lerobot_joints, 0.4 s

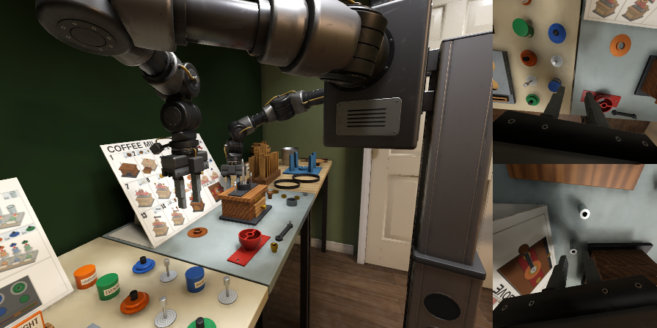R joints 83 1 -119 48 -53 30 30, 607 -53 907, -14 30 -94, -90 -43 0, 28. L joints 103 54 -115 127 -74 -2 -16, 409 351 1031, 0 0 -100, 6 -100 0, 39. Torso joints 854. Base. Camera -33 698 1227, 58 -79 -19, -81 -59 -4
{"right_j1.pos": 82.5, "right_j2.pos": 1.4, "right_j3.pos": -119.2, "right_j4.pos": 47.9, "right_j5.pos": -52.9, "right_j6.pos": 30.2, "right_j7.pos": 29.6, "right_grip.pos": 25, "left_j1.pos": 103.4, "left_j2.pos": 54.5, "left_j3.pos": -115.2, "left_j4.pos": 126.8, "left_j5.pos": -74.0, "left_j6.pos": -2.2, "left_j7.pos": -16.1, "left_grip.pos": 35, "t1.pos": 853.9, "forward.pos": 0.0, "left.pos": 0.0, "turn_left.pos": 0.0}

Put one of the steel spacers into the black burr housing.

{"right_j1.pos": 79.5, "right_j2.pos": -0.7, "right_j3.pos": -121.3, "right_j4.pos": 42.4, "right_j5.pos": -51.1, "right_j6.pos": 31.8, "right_j7.pos": 27.9, "right_grip.pos": 25, "left_j1.pos": 103.4, "left_j2.pos": 54.5, "left_j3.pos": -115.2, "left_j4.pos": 127.0, "left_j5.pos": -74.0, "left_j6.pos": -2.2, "left_j7.pos": -16.0, "left_grip.pos": 35, "t1.pos": 853.9, "forward.pos": 0.0, "left.pos": 0.0, "turn_left.pos": 0.0}
